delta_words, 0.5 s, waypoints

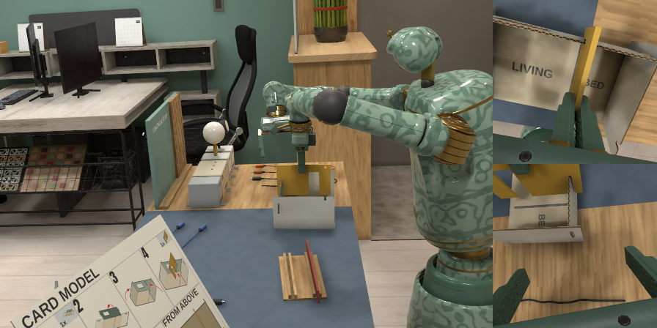R 78 596 1966, 4 86 -51, -100 1 -6, 110. L 134 605 1811, 0 100 0, 13 0 99, 4. Base. Camera 740, -2 30 95, 100 6 0

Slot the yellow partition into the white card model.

R right 0 open 1 L right 1 down 7 close 4 B500500500
